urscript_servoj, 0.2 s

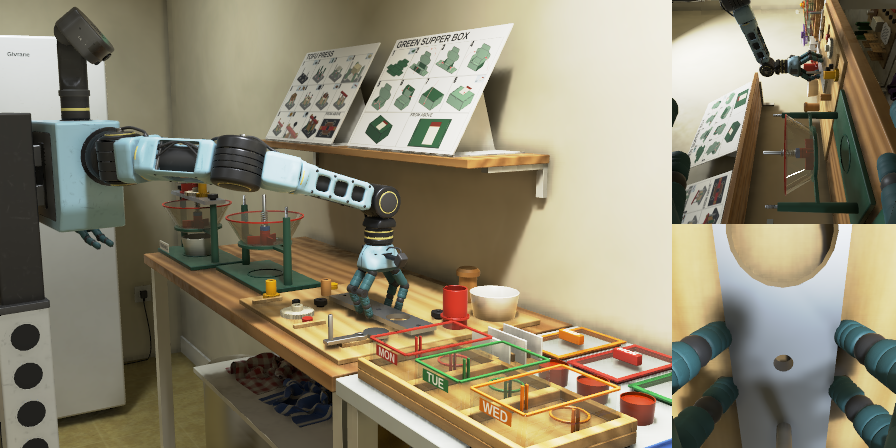R joints 94 67 -113 65 -80 73 1, 490 -526 34, -1 0 -100, -100 7 1, 53, tips 19 -35 130, 19 34 131, -19 34 131, -19 -35 131. L joints 71 129 -128 130 -13 76 39, 165 234 155, 21 -98 3, 3 -3 -100, 112, tips 19 66 131, 19 -66 131, -19 -66 131, -19 66 131. Torso joints 718. Base. Camera -420 -1679 448, 57 81 -16, 82 -57 -1
servoj([1.6352, 1.1734, -1.9799, 1.1419, -1.4000, 1.2708, 0.0106]) # right
rq_move(133) # right
set_thumb([0.019, -0.035, 0.130]) # right
set_index([0.019, 0.034, 0.131]) # right
set_middle([-0.019, 0.034, 0.131]) # right
set_ring([-0.019, -0.035, 0.131]) # right
servoj([1.2452, 2.2532, -2.2398, 2.2744, -0.2212, 1.3278, 0.6851]) # left
rq_move(0) # left
set_thumb([0.019, 0.066, 0.131]) # left
set_index([0.019, -0.066, 0.131]) # left
set_middle([-0.019, -0.066, 0.131]) # left
set_ring([-0.019, 0.066, 0.131]) # left
set_torso([0.718])
set_base([0.000, 0.000, 0.0000])

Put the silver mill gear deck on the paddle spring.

servoj([1.7208, 1.2153, -1.9552, 1.2875, -1.4583, 1.3520, -0.0769]) # right
rq_move(168) # right
set_thumb([0.019, -0.011, 0.125]) # right
set_index([0.019, -0.001, 0.119]) # right
set_middle([-0.019, -0.001, 0.119]) # right
set_ring([-0.019, 0.000, 0.120]) # right
servoj([1.2447, 2.2540, -2.2405, 2.2727, -0.2222, 1.3296, 0.6834]) # left
set_base([0.000, 0.000, 0.0001])
